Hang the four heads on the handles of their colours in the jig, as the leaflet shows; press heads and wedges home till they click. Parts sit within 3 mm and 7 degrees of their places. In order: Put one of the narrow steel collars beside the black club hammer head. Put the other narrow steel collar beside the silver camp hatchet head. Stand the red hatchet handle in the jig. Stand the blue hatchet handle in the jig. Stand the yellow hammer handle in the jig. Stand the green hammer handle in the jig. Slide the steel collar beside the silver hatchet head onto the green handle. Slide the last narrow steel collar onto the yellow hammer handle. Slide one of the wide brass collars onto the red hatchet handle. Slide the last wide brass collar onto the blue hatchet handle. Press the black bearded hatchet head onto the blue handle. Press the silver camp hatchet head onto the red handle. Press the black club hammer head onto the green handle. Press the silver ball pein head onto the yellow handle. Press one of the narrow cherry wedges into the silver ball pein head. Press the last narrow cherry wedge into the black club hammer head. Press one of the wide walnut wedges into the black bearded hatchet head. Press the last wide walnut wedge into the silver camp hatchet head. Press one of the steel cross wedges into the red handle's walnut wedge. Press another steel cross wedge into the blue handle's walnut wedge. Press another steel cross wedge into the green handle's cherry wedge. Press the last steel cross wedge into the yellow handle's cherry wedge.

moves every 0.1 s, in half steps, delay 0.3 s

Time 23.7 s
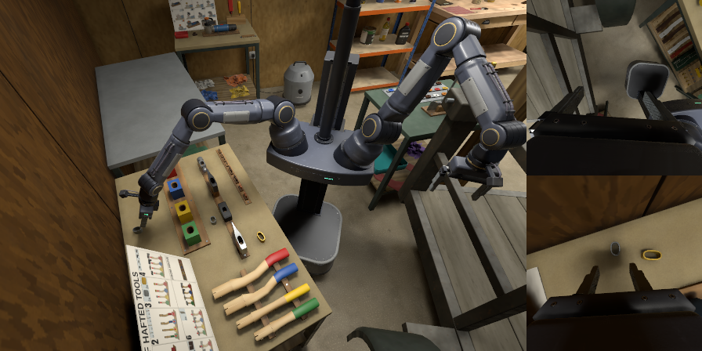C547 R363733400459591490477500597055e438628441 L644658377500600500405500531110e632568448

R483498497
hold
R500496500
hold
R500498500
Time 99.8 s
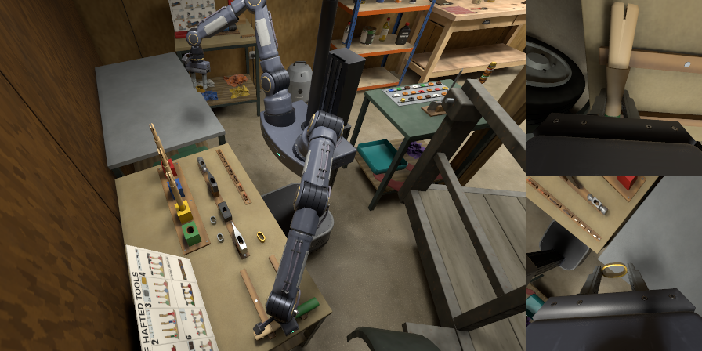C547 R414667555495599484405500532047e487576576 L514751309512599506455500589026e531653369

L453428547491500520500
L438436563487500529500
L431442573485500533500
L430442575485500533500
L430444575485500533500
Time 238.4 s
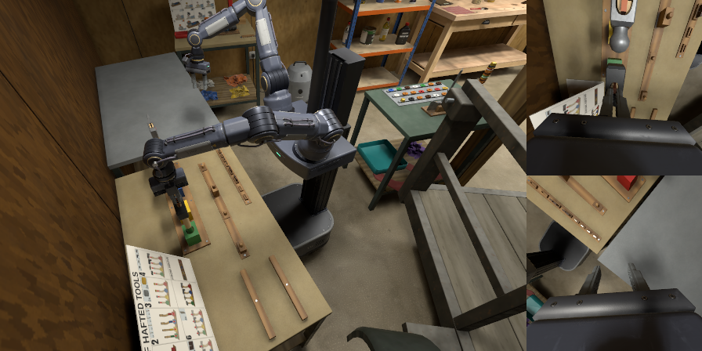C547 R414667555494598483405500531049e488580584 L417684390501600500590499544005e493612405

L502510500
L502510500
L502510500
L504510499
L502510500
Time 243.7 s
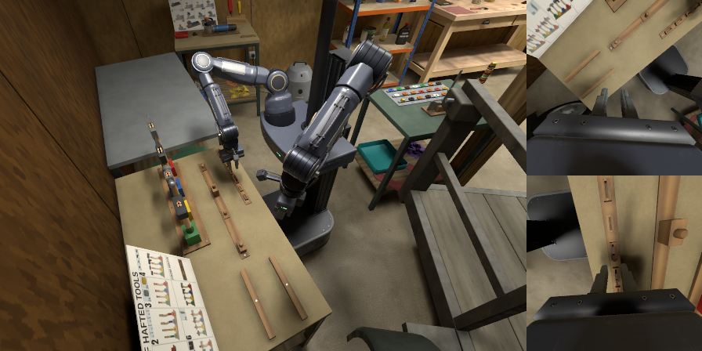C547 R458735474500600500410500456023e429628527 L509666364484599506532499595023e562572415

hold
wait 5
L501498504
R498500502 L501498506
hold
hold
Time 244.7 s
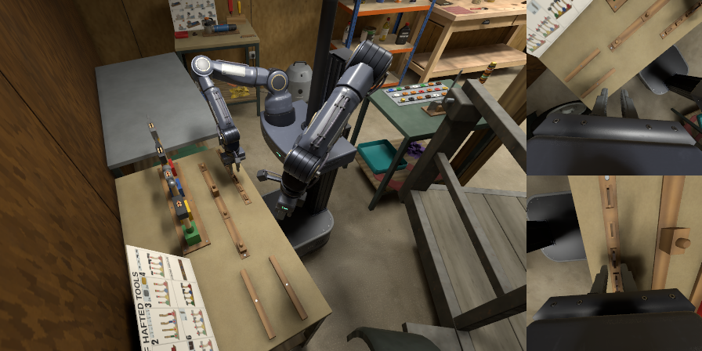C547 R458736473500600500411500455023e429628526 L509666364484599506532500595023e562572415

R502498502
R502500502
R502514502
R500528502
R500536502e495534493
R500538502e495536493
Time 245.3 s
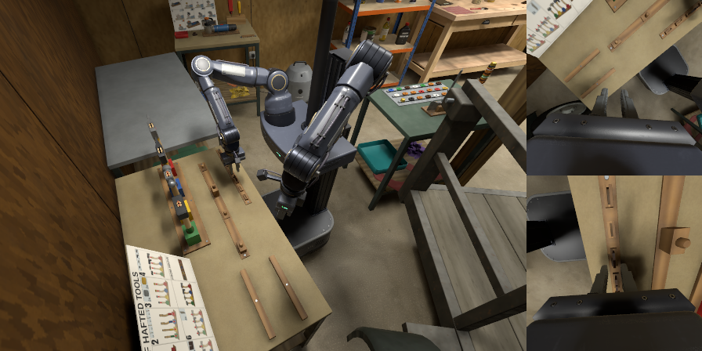C547 R458737473500600500411500455023e428629526 L509666364484599506532500595023e563572415

R500534502e495530495 L500498502
R500526502
R500514502
hold
hold
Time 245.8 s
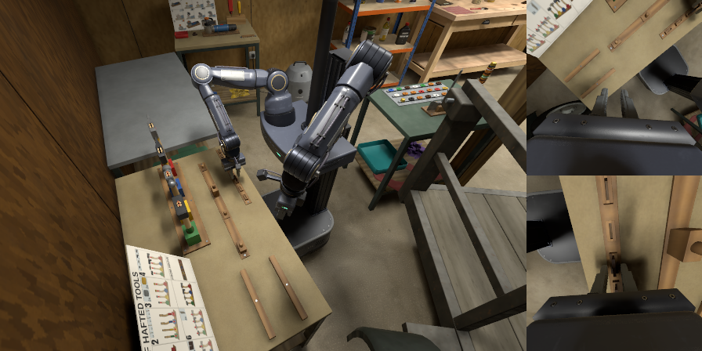C547 R458746473500600500411500455023e427637524 L509666364484599506532500595023e563572415

hold
R502498502500500500477
hold
R500500502
hold
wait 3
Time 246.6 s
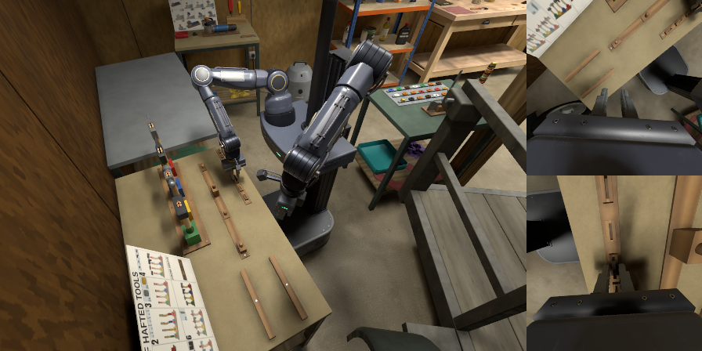C547 R458747473500600500411500455006e427637524 L509666364484599506532500595023e562572415

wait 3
R500482502
R500462500
R496438499
R485424496
R466414490e508448535
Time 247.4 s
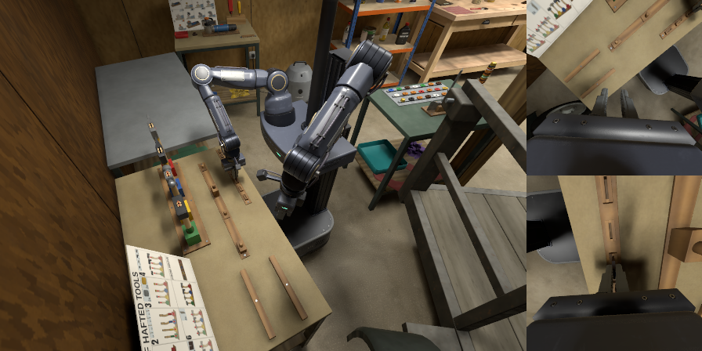C547 R458743473500600500411500455005e428634525 L509666364484599506532500595023e562572415

R450412480
R437416476
R433420475
R431420475
R429420474e506480513
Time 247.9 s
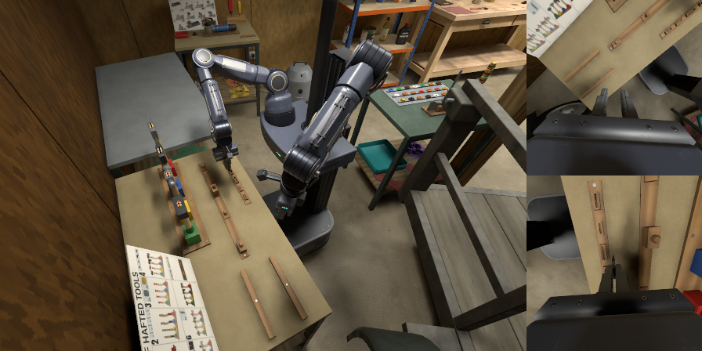C547 R448721469500600500411500455005e430620533 L509666364484599506532500595023e562572415

R429418474e505486507
R431420473e506488499
R431420473e507488491
R429418474e505490483
R429418474e506492477
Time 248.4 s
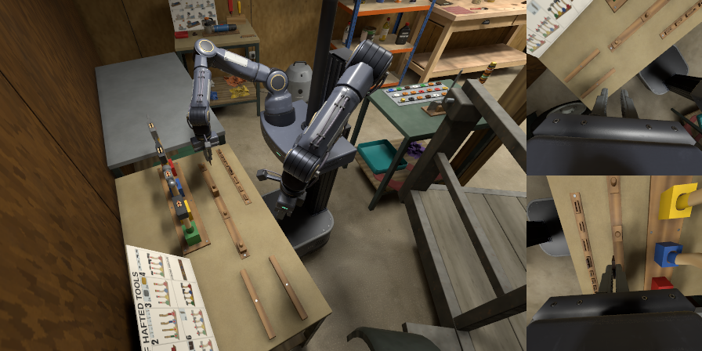C547 R429700462500600500411500455005e432614536 L509666364484599506532500595023e562572415

R431418473e507494468
R431418473e507498460
R433422475e506502454
R437430478
R444438481
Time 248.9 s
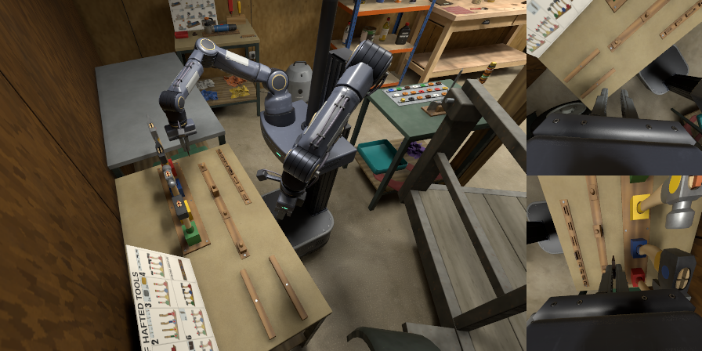C547 R409678455500600500411500455005e434612529 L509666364484599506532500595023e563572415

R459454487
R476470492
R487484498
hold
hold
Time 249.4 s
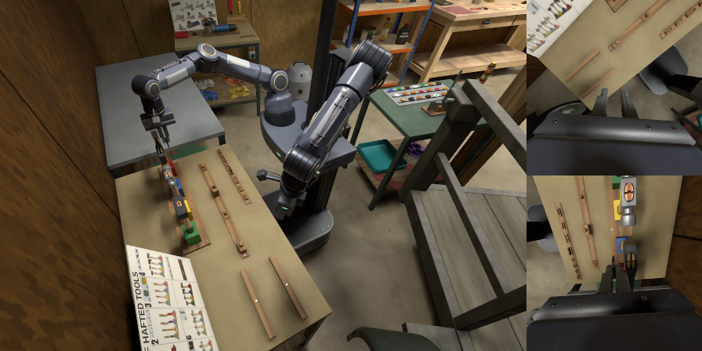C547 R397664450500600500411500455005e436613517 L509666364484599506532500595023e563572415

hold
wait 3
R489500496
R478502490
R471506487
R472510489
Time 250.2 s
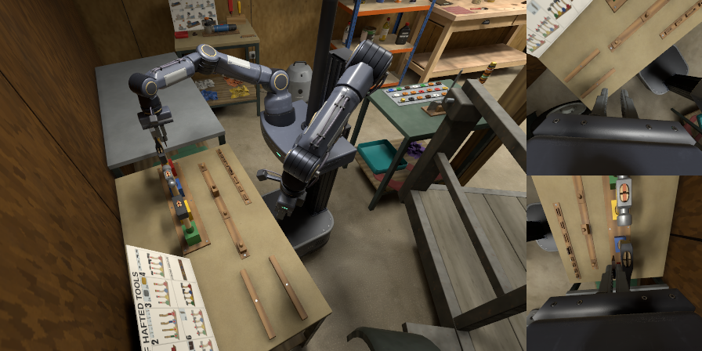C547 R396663450500600500411500455005e436613516 L509666364484599506532500595023e563572415

R483512493
R494514499
R498514502
R500512502
R502510502
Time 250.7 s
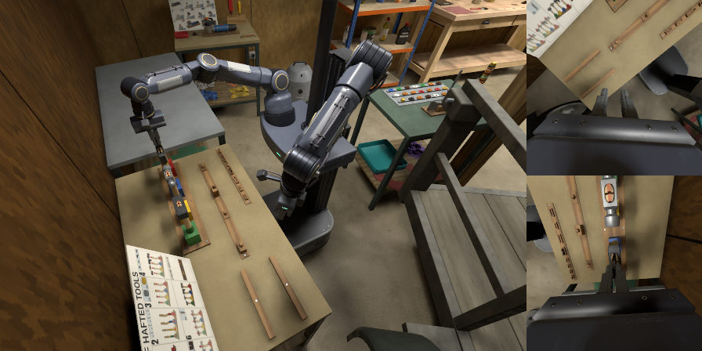C547 R389666446500600500411500455005e437618508 L509666364484599506532500595023e563572415

R503510504
hold
hold
hold
hold
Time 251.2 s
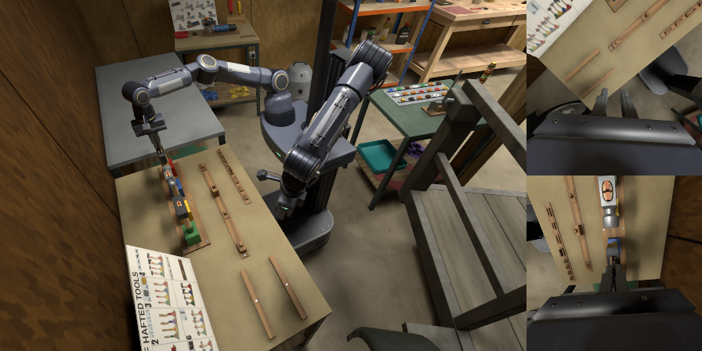C547 R389670446500600500411500455005e437619509 L509666364484599506532500595023e563572415

hold
R500504502
R500508502500498500500
R501510504
R503508504
R503510504
R502510502
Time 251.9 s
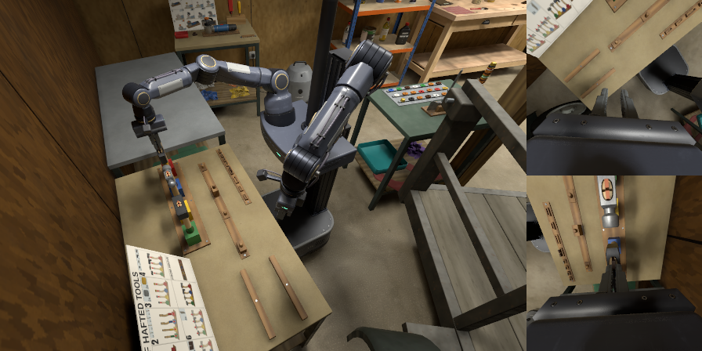C547 R389671446500600500411500455005e436620509 L509666364484599506532500595023e563572415

R502510502
R502508502
R501510504
R501512504
R501516504
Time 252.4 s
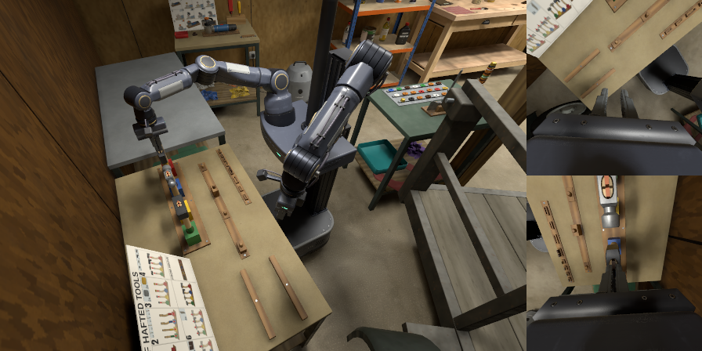C547 R389674446500600500411500454005e436621509 L509666364484599506532500595023e563572415

R501520504
R500524502
R500530502
R501534504
R498500502
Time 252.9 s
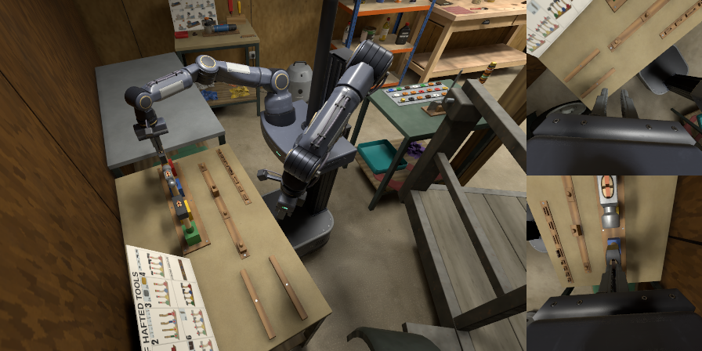C547 R389674446500600500411499455005e436621509 L509666364484599506532500595023e562572415

hold
hold
R505500505
hold
hold
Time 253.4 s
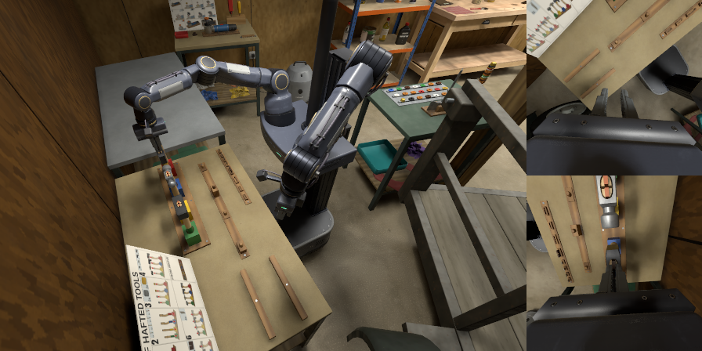C547 R389674446500600500411500455005e436621509 L508666364484599506532500595023e562572415

R500500502
R501502504
R501506504
R501510504
R501516504
R501520504
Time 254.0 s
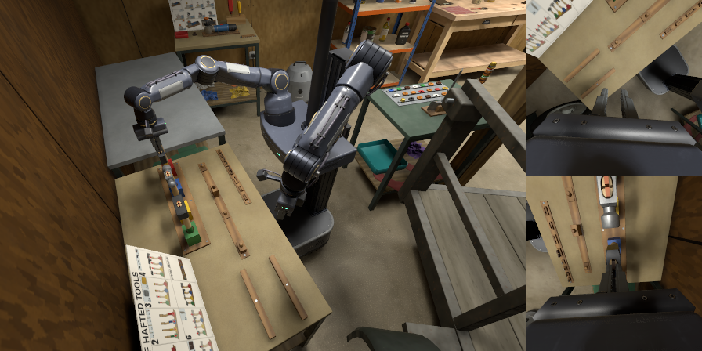C547 R389674446500600500411500454005e436620509 L509666364484599506532500595023e563572415

R501524504
R499530504
R499534504
R499538504
R499544504
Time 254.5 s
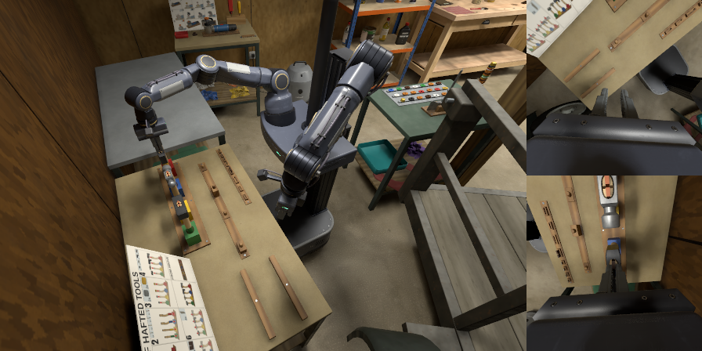C547 R389674446500600500411499455005e436620509 L509666364484599506532500595023e562572415

R498500502500500500500
hold
L498498502
hold
hold
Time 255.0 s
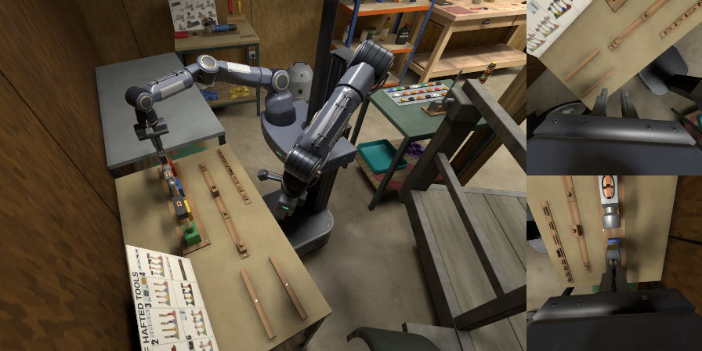C547 R389674446500600500411499455005e436620509 L509666364484599506532500595023e562572415

hold
R500498502
hold
hold
hold
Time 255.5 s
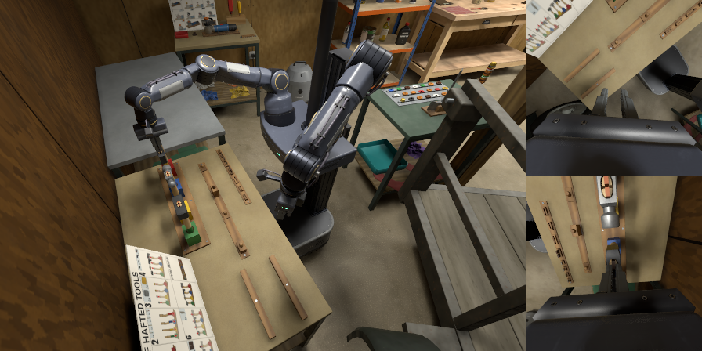C547 R389674446500600500411500455005e436620509 L509666364484599506532500595023e562572415

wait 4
R503498504500500500518
hold
hold
R500500502
hold
hold
R503496504
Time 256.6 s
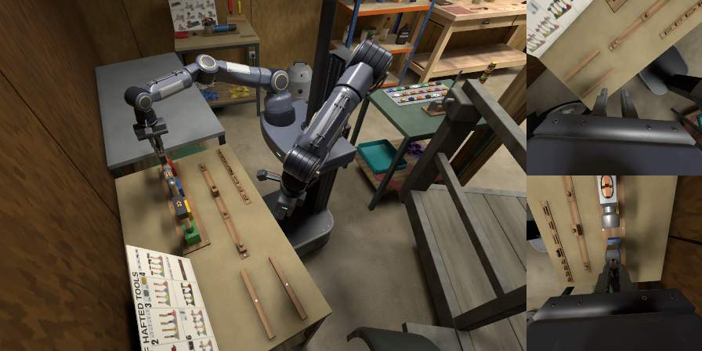C547 R389674446500600500411500455023e436620509 L509666364484599506532500595023e563572415

R503490504
R503486504
R503490504500502498500
hold
R500498502500500500500
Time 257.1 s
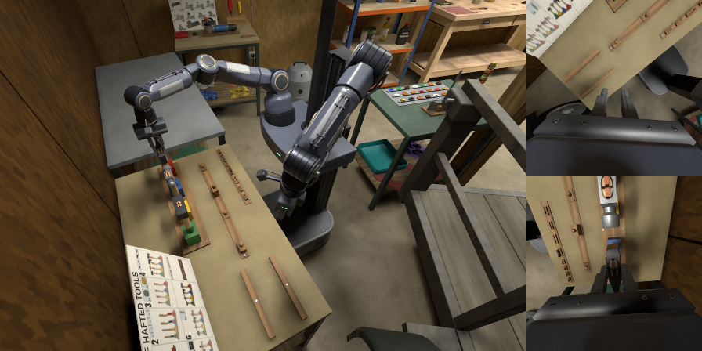C547 R389672446500600500411500455023e436619509 L509666364484599506532500595023e563572415

hold
R503500504500500500477
R503500504
hold
hold
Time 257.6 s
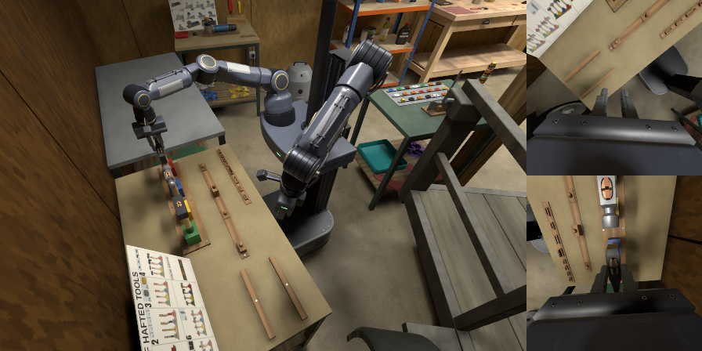C547 R389672446500600500411500455023e436619509 L509666364484599506532500595023e563572415

hold
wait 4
R501502504
R501506504
R501510504
R502512502
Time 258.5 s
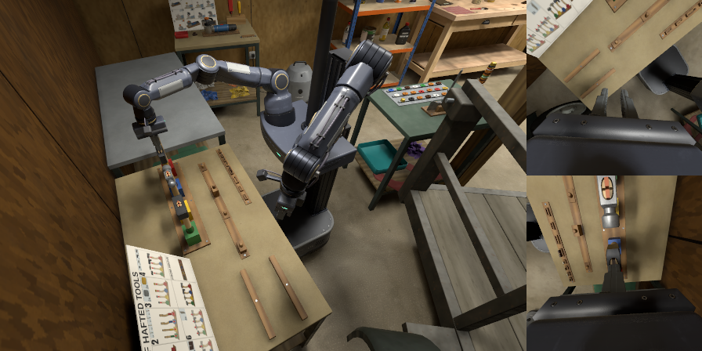C547 R389672446500600500411500455000e436620509 L509666364484599506532500595023e563572415

R500516502
R500520502
R501524504
R501526504
R501530504
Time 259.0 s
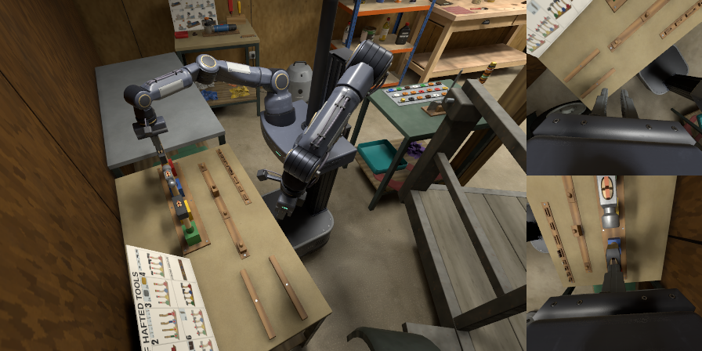C547 R389672446500600500411500455000e436620509 L509666364484599506532500595023e562572415

R498500502500500500500
R501500504
hold
hold
hold
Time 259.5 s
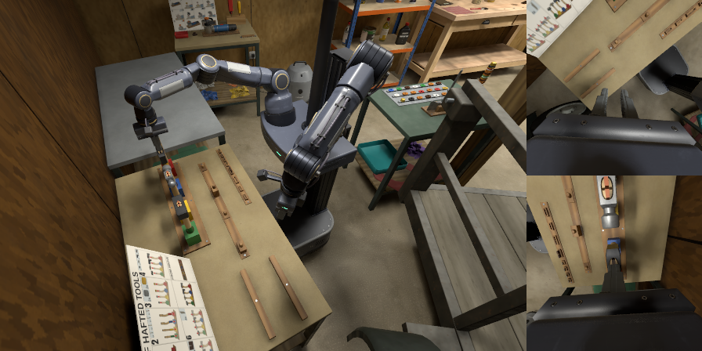C547 R389672446500600499411499455000e436619509 L509666364484599506532500595023e562572415

hold
R501482504502498500523
R505466505
R523470516500500500500
R544492533
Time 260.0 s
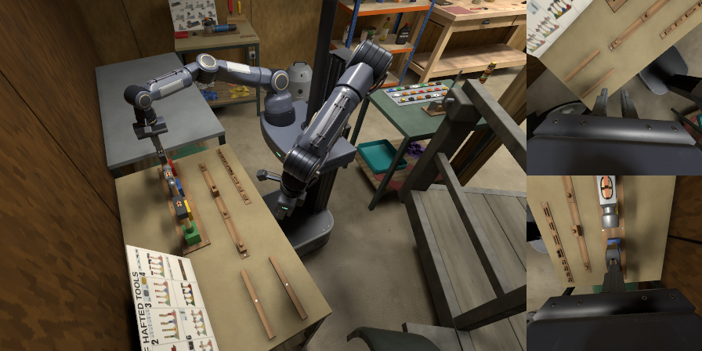C547 R389672446500600500411500455000e437619509 L509666364484599506532500595023e562572415

R556528545
R563558548
R565574550e486494575
R565576550e489500565
R565576548e493500554
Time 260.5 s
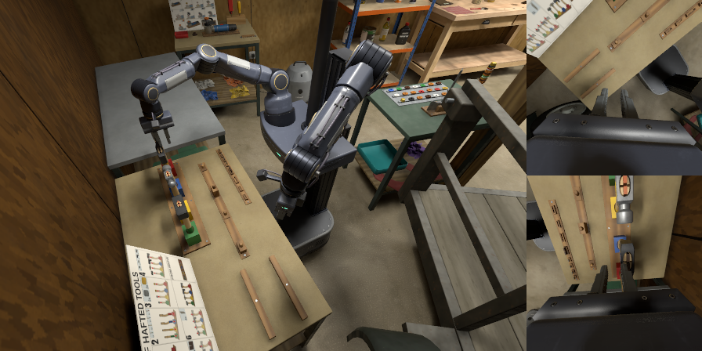C547 R399672453499600500411500455023e435611524 L509666364484599506532500595023e562572415

R567576549e496502545
R565574548
R565576548
R565576548
R565576548
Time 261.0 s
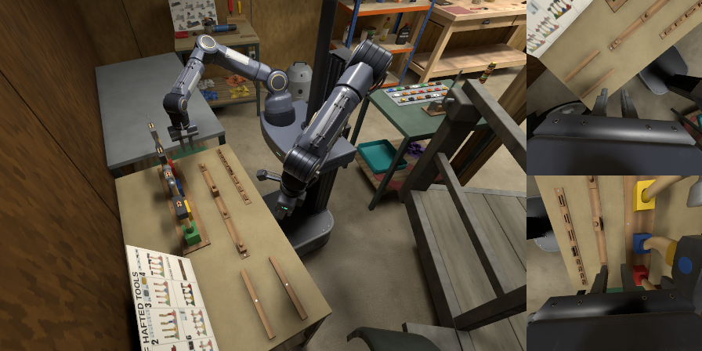C547 R416693465499600500411500455023e434611539 L509666364484599506532500595023e562572415

R565574548
R563574548500500498500e490522510
R565576548e487528504
R565576546e487528496
R558566543e489530494
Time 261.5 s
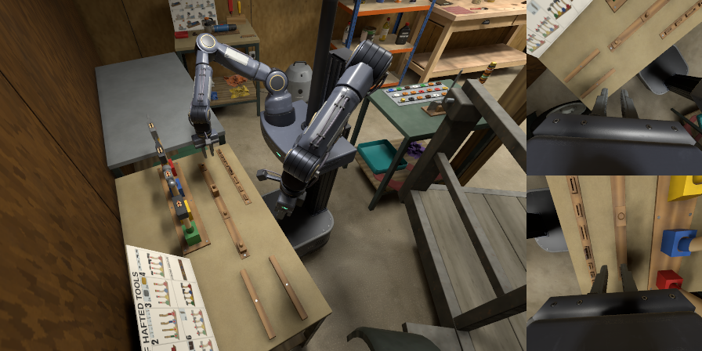C547 R433714477500600500411500455023e433613543 L509666364484599506532500595023e562572415

R551556538e490528491
R537542528
R523528518
R512514510
hold
